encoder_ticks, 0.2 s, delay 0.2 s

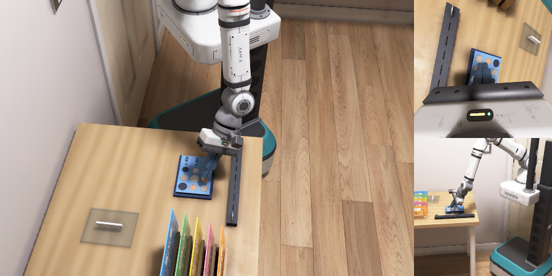R joints -73 52 107 -98 27 -91, 331 528 59, 54 21 -81, 83 -28 48, 0. Torso joints 541. Base. Camera 699 1153 1123, -32 -54 -78, -86 51 0
1221,2645,3271,931,2360,1013,0,541,0,0,2048

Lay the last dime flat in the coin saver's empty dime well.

1220,2652,3280,1081,2448,747,0,541,0,0,2048
